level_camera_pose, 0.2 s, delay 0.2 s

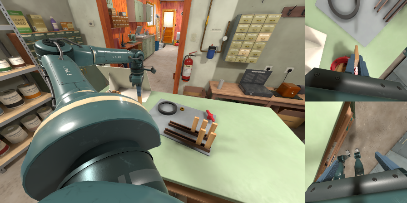R 390 310 -80, 0 100 0, 46 0 -89, 110. L -78 339 560, 0 100 0, -5 0 -100, 11. Base. Head 63 35. Camera 1389, 0 58 81, 100 0 0
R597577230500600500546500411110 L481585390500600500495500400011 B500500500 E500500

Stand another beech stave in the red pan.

L454580388500600500449500414000
